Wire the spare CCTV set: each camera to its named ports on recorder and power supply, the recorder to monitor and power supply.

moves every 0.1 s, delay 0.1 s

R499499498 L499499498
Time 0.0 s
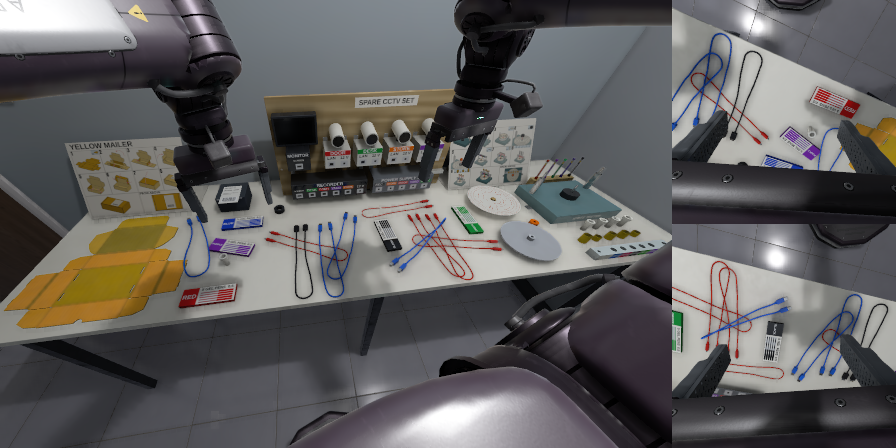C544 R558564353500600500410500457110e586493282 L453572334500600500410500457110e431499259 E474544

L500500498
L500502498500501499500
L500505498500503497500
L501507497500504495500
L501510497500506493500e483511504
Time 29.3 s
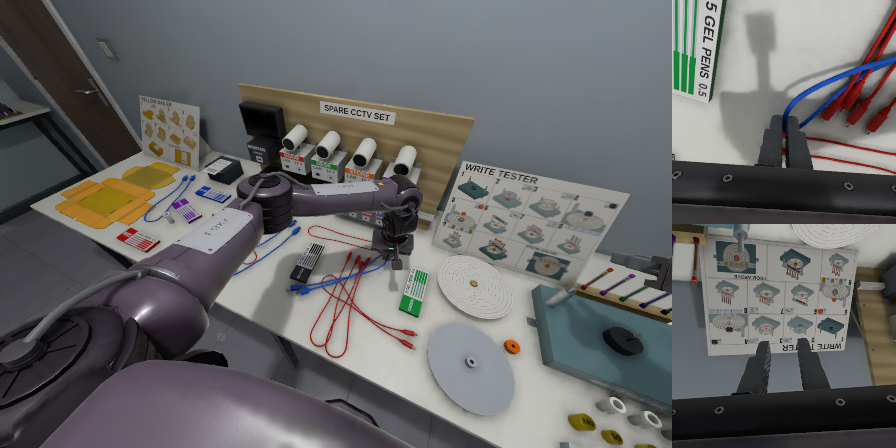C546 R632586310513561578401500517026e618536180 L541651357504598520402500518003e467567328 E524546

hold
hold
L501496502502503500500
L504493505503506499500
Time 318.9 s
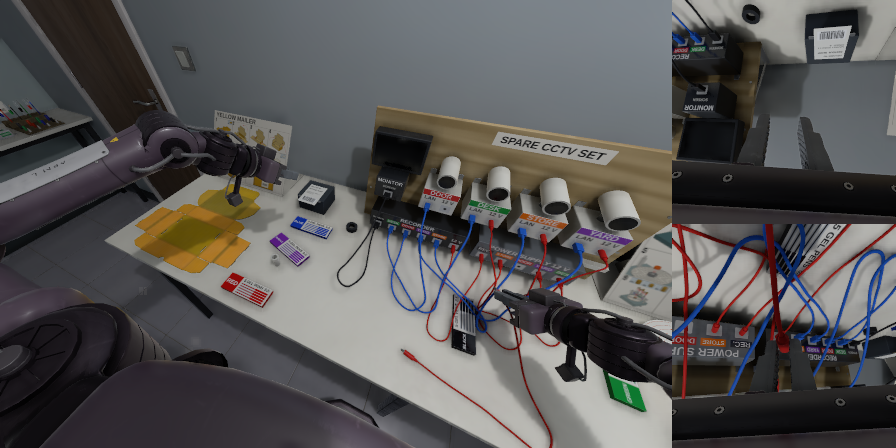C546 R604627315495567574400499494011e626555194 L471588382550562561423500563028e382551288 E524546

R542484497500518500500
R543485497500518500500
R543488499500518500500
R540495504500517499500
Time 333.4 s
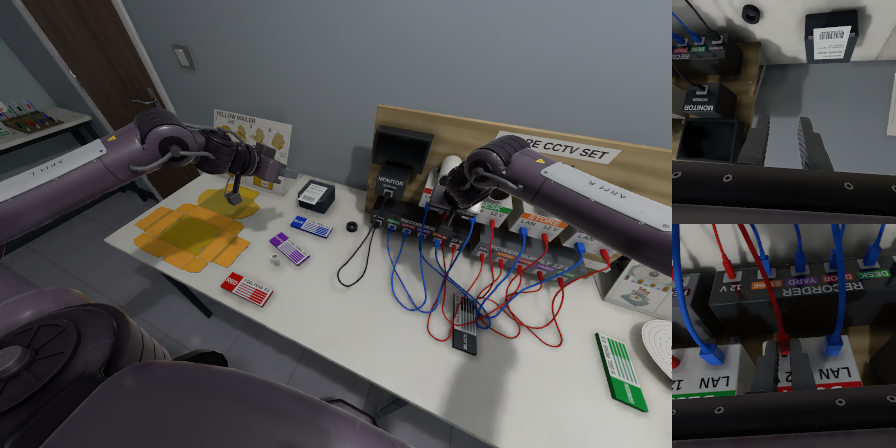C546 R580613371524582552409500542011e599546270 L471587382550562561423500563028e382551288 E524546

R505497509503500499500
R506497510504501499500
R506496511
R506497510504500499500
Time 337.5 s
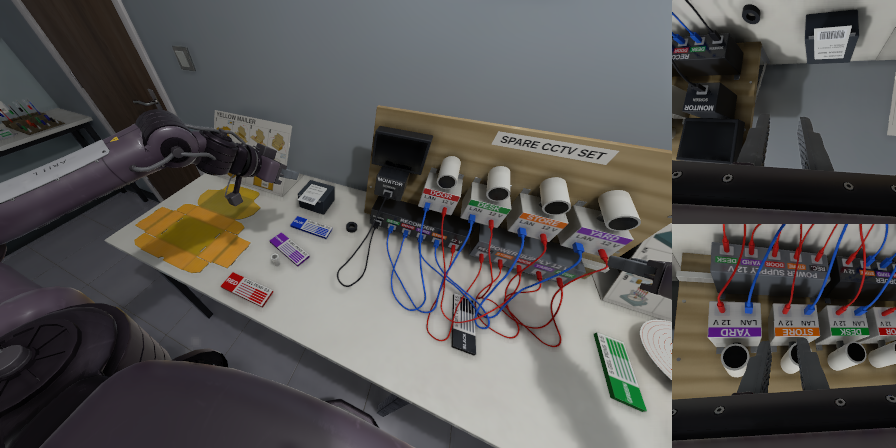C546 R632588309513562577401500516025e621552181 L471587382550562561423500563028e382551288 E524546

hold
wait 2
R499499498
hold
R499499499
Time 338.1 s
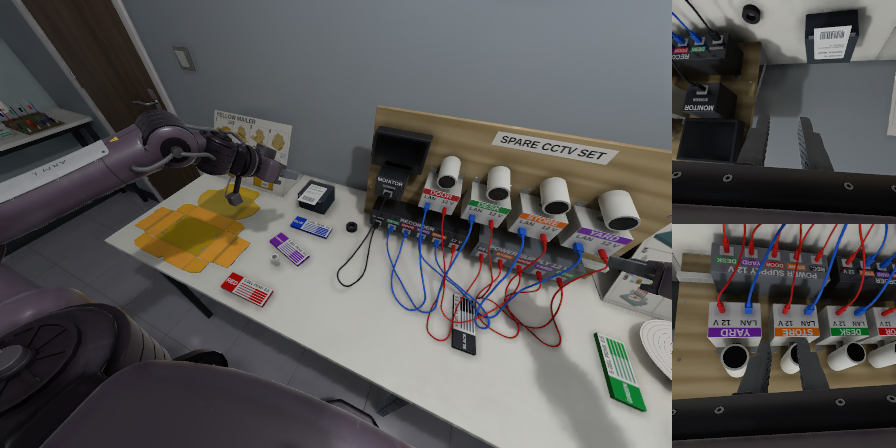C546 R632587309513562577401500516025e621552180 L471587382550562561423500563028e382551288 E524546

hold
hold
hold
hold
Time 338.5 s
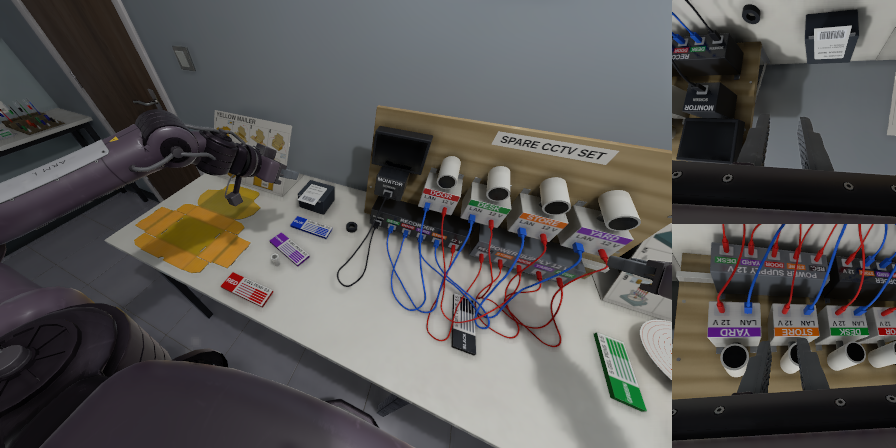C546 R632587309513562577401500516025e621552181 L471587382550562561423500563028e382551288 E524546

hold
hold
hold
hold
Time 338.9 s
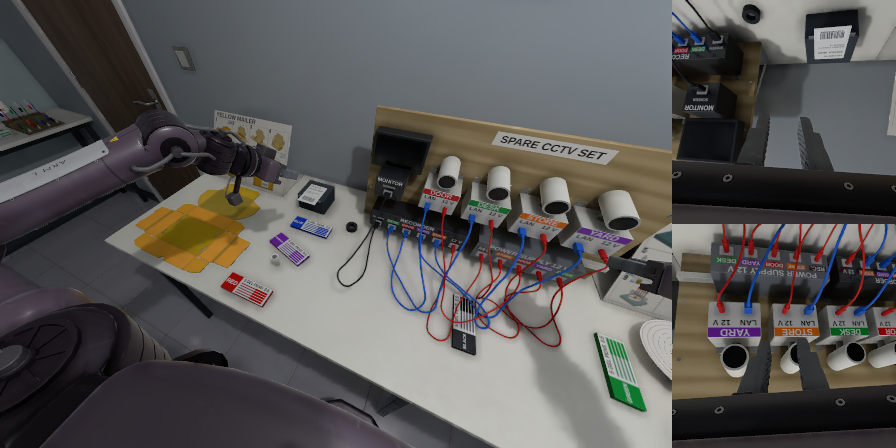C546 R632587309513562577401500516025e621552181 L471587382550562561423500563028e382551288 E524546

done
